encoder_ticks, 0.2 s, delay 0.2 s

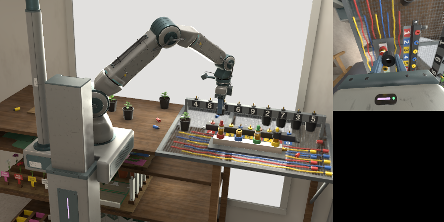R joints 65 42 21 85 -17 57 -129, 419 -456 172, -1 0 -100, 100 -2 -1, 36. Torso joints 597. Base. Camera -1425 -669 962, 89 22 -40, 26 -97 3
2792,2521,2287,3014,1859,2695,581,36,597,0,0,2048

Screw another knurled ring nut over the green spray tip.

2829,2660,2286,2745,1838,2822,428,25,597,0,0,2048
